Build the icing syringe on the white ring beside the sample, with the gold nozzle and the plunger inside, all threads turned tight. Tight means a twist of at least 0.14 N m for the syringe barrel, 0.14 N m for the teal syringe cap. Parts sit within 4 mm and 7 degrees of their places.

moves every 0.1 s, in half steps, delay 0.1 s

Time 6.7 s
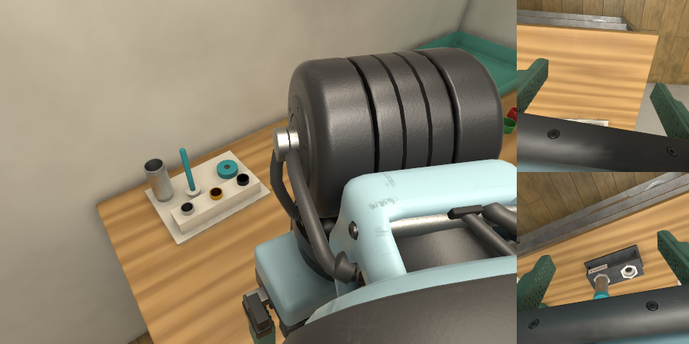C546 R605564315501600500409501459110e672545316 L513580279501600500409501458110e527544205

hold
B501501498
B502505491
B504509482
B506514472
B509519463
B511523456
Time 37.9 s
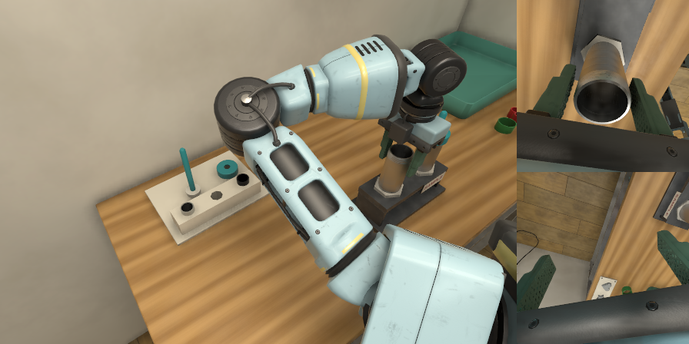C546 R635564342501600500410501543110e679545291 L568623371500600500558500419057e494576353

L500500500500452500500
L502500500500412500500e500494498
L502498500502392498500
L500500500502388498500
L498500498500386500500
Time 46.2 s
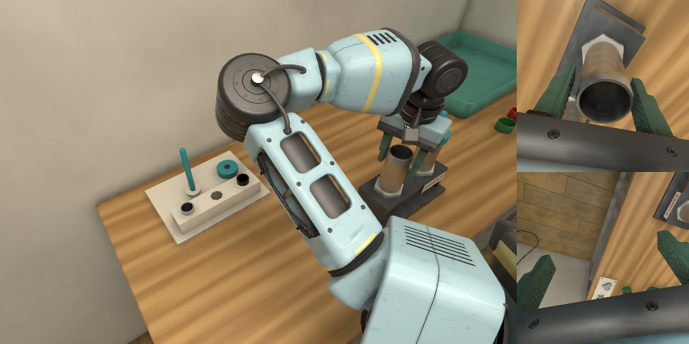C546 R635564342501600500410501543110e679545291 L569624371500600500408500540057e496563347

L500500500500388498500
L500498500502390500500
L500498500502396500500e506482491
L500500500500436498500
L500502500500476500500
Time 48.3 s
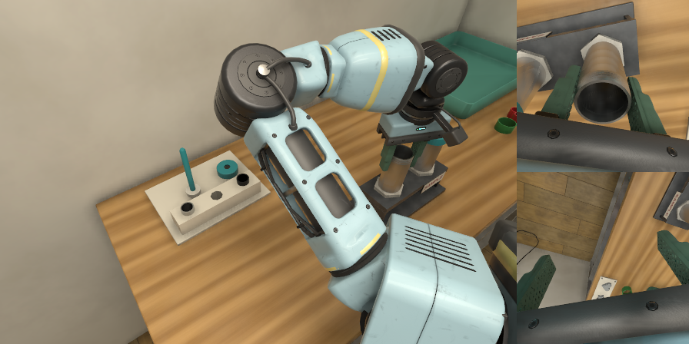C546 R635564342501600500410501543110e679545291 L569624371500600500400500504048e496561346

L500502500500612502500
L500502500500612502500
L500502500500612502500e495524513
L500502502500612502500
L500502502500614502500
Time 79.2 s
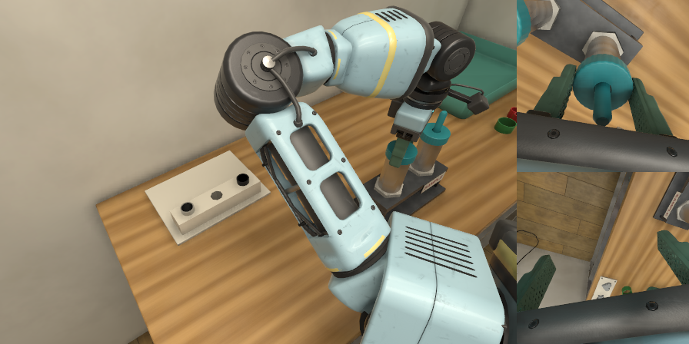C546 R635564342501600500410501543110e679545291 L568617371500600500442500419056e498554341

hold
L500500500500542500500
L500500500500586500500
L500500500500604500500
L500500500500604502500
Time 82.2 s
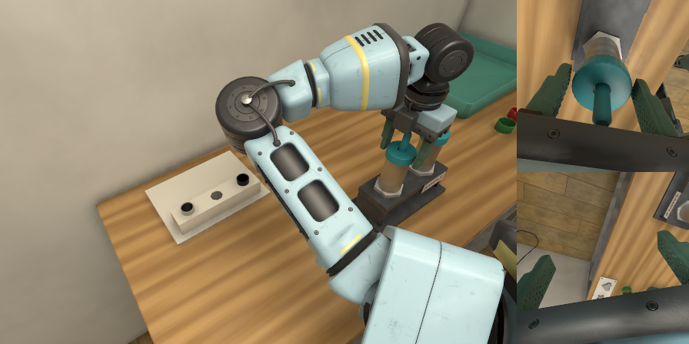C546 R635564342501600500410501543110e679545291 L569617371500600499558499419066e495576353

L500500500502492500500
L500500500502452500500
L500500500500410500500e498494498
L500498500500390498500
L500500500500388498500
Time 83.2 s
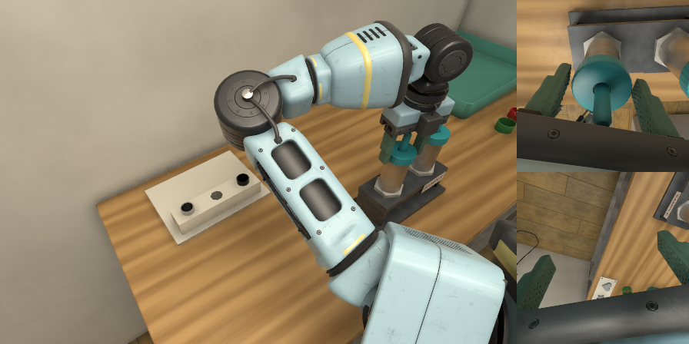C546 R635564342501600500410501543110e679545291 L569617371500600500587500550066e495571351

L500500500500386498500
L500500500500388498500
L500500500502388500500
L500500500502386500500e501488494
L500500500500388498500
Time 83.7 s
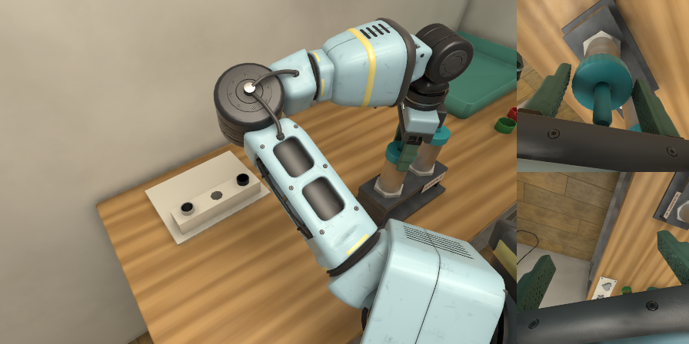C546 R635564342501600500410501543110e679545291 L569617371500600500499500600066e495567349

L500500500500388498500
L500498500502386500500
L500500500500386500500e502484492
L500500500500386498500
L500500500502386498500
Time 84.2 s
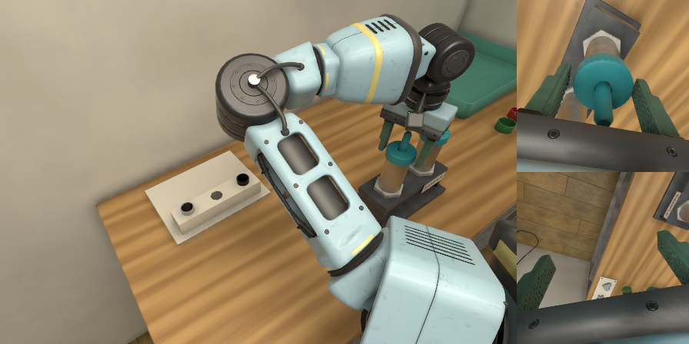C546 R635563342501600500410501543110e679545291 L569617371500600500413500550066e496563347

L500500500502388500500
L500500500500388498500e505484489
L500500500500386498500
L500500500500388500500
L500498500502394500500
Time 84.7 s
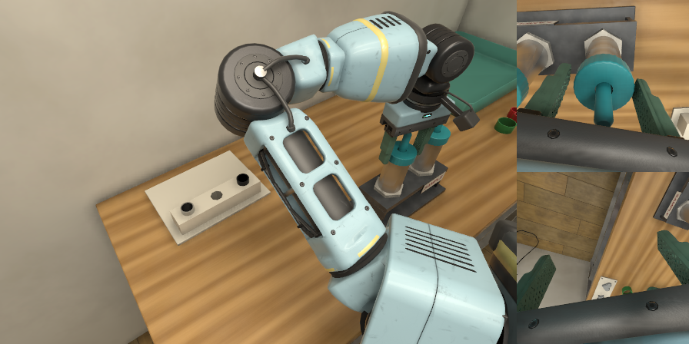C546 R635564342501600500410501543110e679545291 L568617371500600500419500441066e497557343

L500498500502432500500e502488492
hold
L500502500
L500502500500500500485
hold
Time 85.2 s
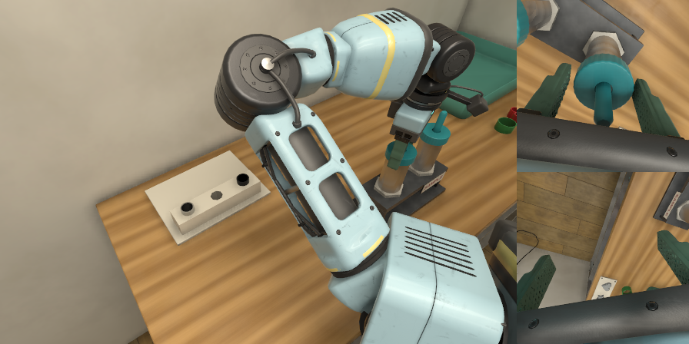C546 R635564342501600500410501543110e679545291 L568617371500600500440500420065e498555342

hold
hold
hold
L500498500500500500494
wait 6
L500498500500544500500
L500498500500586500500
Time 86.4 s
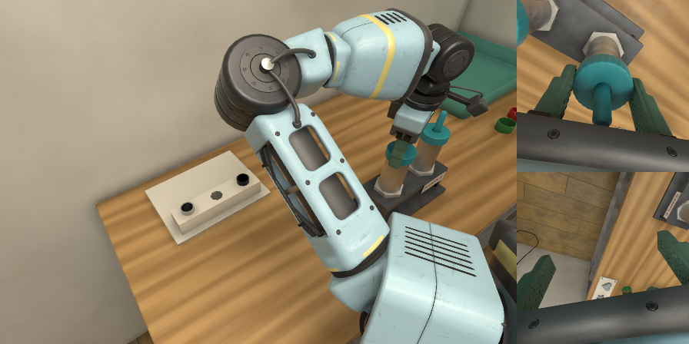C546 R635564342501600500410501543110e679545291 L568617371500600500438500422056e497556342

L500498500498602500500
L500498500498604502500
L500498500500604502500
L500498500500604502500e493522513
L498500500500604502500
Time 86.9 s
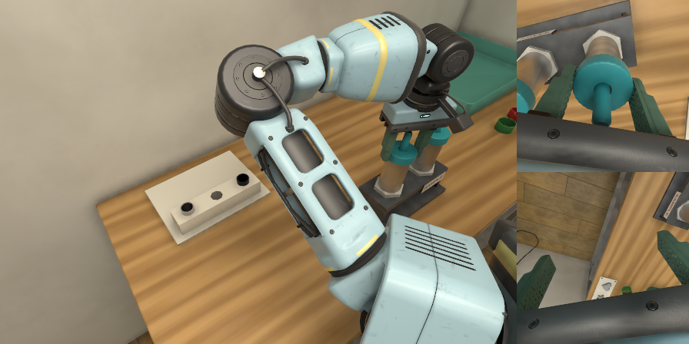C546 R635564342501600500410501543110e679545291 L569617371500600500400500505056e496562346

L498500500500606502500
L498500500500606502500
L498500500500606502500
L498500500499604504500e501518513
L500500500499604504500
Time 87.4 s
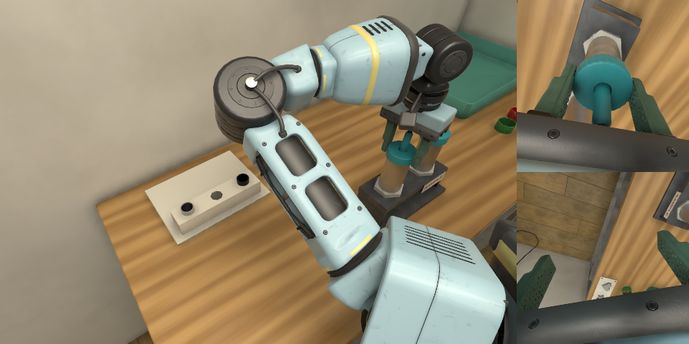C546 R635564342501600500410501543110e679545291 L569617371501600500456501590056e495567348

L500500502500606502500
L500500502500606502500
L500500502502606500500
L500500500502604500500e498516508
L500500502502604500500
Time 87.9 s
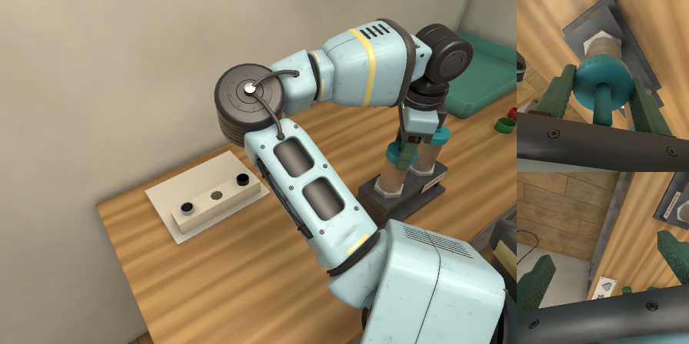C546 R635564342501600500410501543110e679545291 L569617371500600499541500591056e495570350

L500500502500604500500
L500500502500604500500
L500500500500606500500e501512506
L500500500502606500500
L500500500500606500500
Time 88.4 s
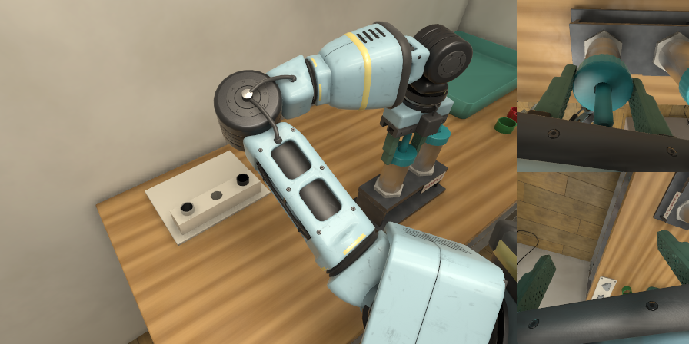C546 R635564342501600500410501543110e679545291 L568618371500600500600500509056e495573352

L500498500500606500500e501514506
L500498500500604502500
L500500500500604502500
L500500500500596502510
L500498500500560500500
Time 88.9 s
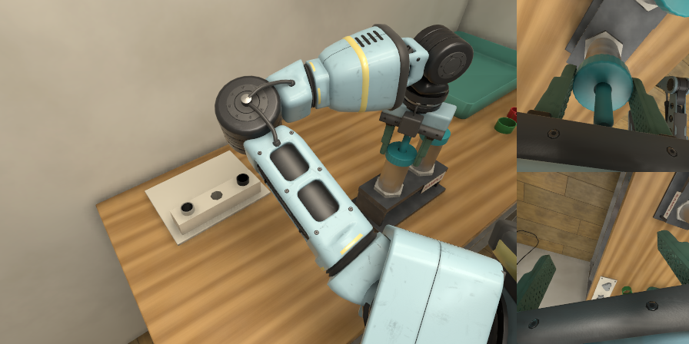C546 R635564342501600500410501543110e679545291 L569618371500600500571500429056e495576353

L498498500500524500500
hold
L500502500500492500500
L502502500500454500500e502502502
L500500500500414500500
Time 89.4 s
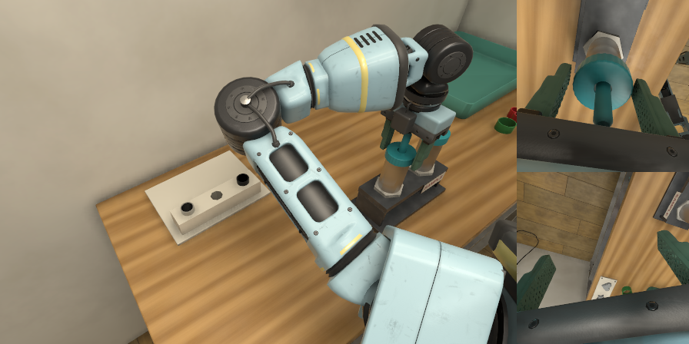C546 R635564342501600500410501543110e679545291 L568618371500600500561500421066e495576353

L500500500500396500500
L500498500502392498500
L500500500502392498500e499492496
L500500500500392500500
L500500500500392500500
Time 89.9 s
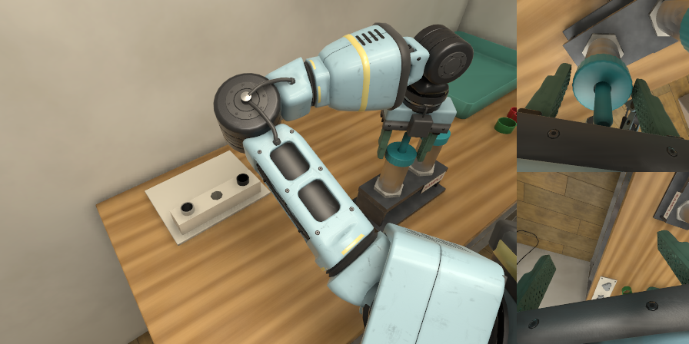C546 R635563342501600500410501543110e679545291 L568618371500600500600500505066e495573352

L500500500500392500500
L500500500502392498500e501494496
L500500500502392498500
L500500500500390500500
L500498500500390500500
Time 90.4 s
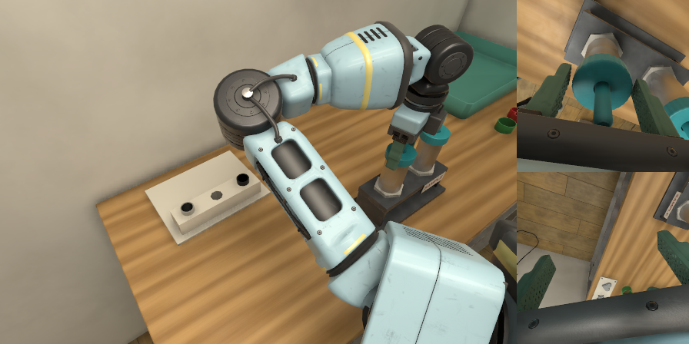C546 R635564342501600500410501543110e679545291 L568618371500600500550500587066e495570350

L500500500500390498500
L500500500502392498500e499490494
L500500500502392500500
L500500500500392500500
L500500500500392498500
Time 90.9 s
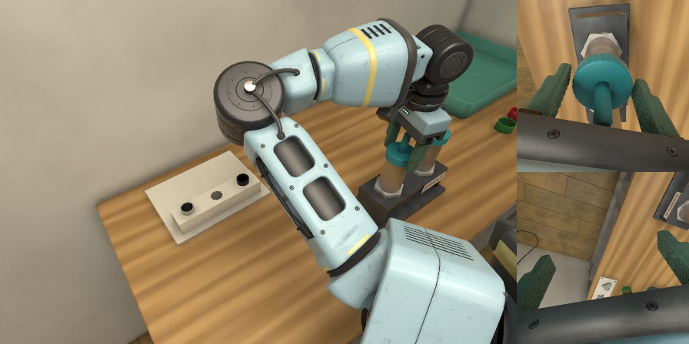C546 R635564342501600500410501543110e679545291 L568618371500600500453500588066e495566348

L500500500500392498500e502486492
L500500500500390498500
L500500500500392500500
L500498500502394500500
L500498500502400500500e504484491
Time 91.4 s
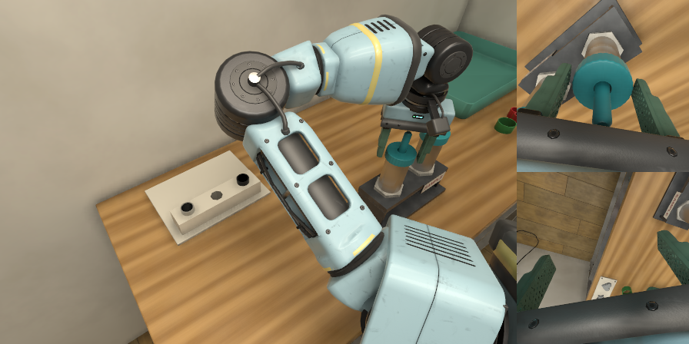C546 R635564342501600500410501543110e679545291 L568618371500600500400500498066e496561345

L500500500500436498500
L500500500500476498500
L500500500500496500500
L500500500500500502485
hold
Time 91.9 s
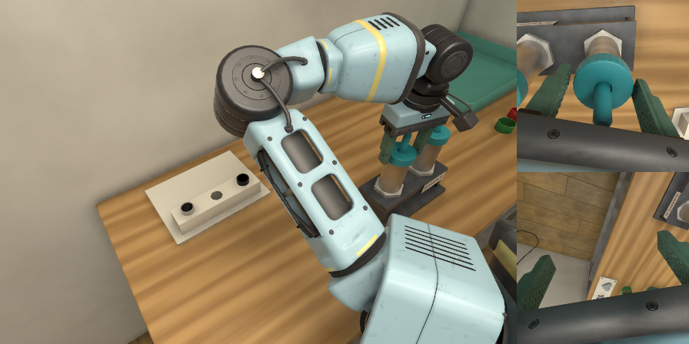C546 R635564342501600500410501543110e679545291 L568618371500600500405500470065e496560345

hold
hold
hold
L500502500500500500493
L500502500500500500504
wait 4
L500502500500546500500
L500502500500590500500
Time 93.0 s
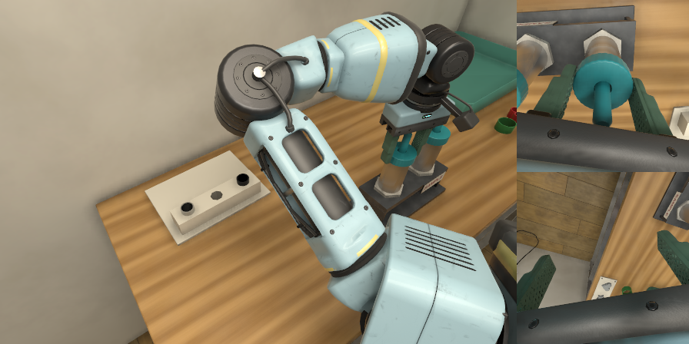C546 R635564342501600500410501543110e679545291 L568618371500600500404500473056e496560345

L500502500498610502500
L500502500498610502500e497522514
L500502500500610502500
L500502500500610502500
L500502500500610502500
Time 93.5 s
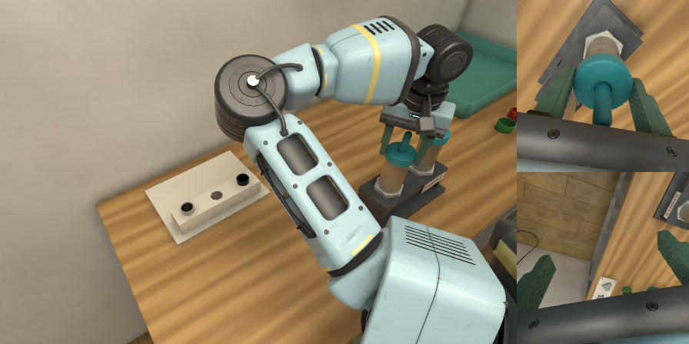C546 R635564342501600500410501543110e679545291 L569618371500600500425500566056e495565348

L500502500500610502500e497520512
L500502502500608502500
L500504502500610502500
L500504502500610502500
L500504500500610502500
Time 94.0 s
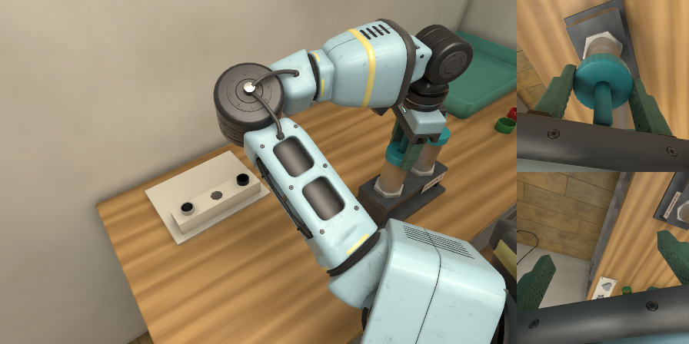C546 R635564342501600500410501543110e679545291 L568618371500600500516500599056e495569350

L500504500500610500500e498518508
L500504500498608500500
L500504502498610502500
L500504500500610502500e500516508
L500504500500610502500
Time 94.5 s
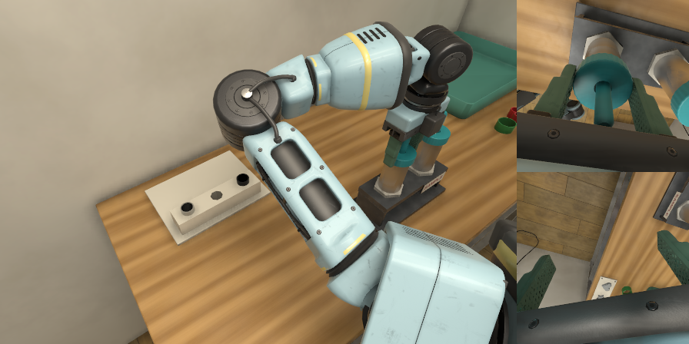C546 R635564342501600500410501543110e679545291 L569618371500600500592500538056e494573352

L500504500498608502500
L500504502498598502500
L500504500500588502500
L500504500500570502500e501512506
L500504500500552502500
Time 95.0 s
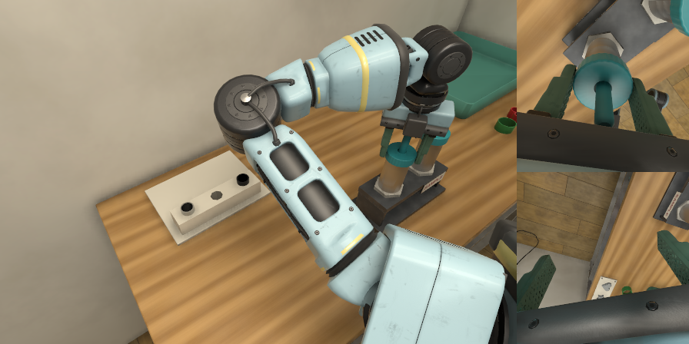C546 R635564342501600500410501543110e679545291 L569618371500600500588500453057e495575353

L500504502500530500500
hold
hold
L498502500500502502500
hold
L498502500500502502512
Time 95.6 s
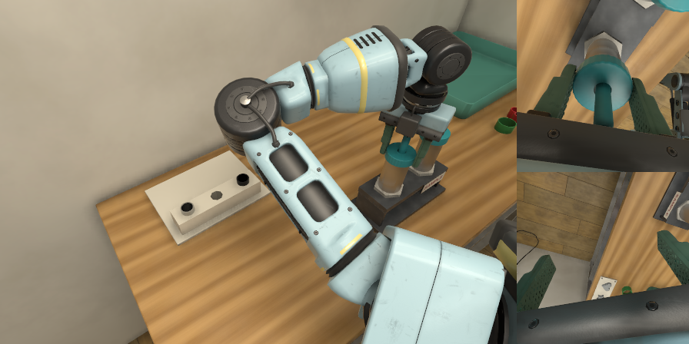C546 R635564342501600500410501543110e679545291 L569618371501600500579499438056e495576353

hold
L500502500
hold
hold
hold
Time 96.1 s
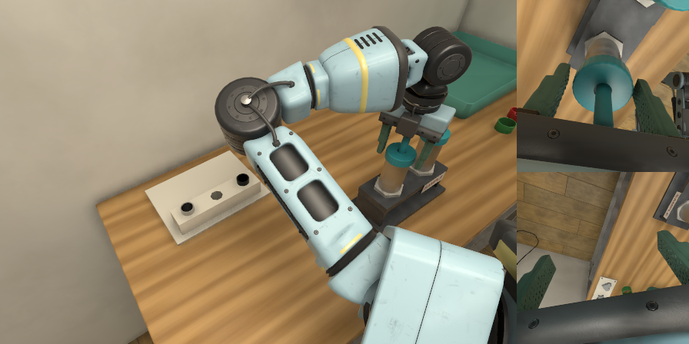C546 R635564342501600500410501543110e679545291 L569619371500600500578500438068e495576353

L500476500
L499452496
L500434484
L499426469500500500532
L498426452
L497432440
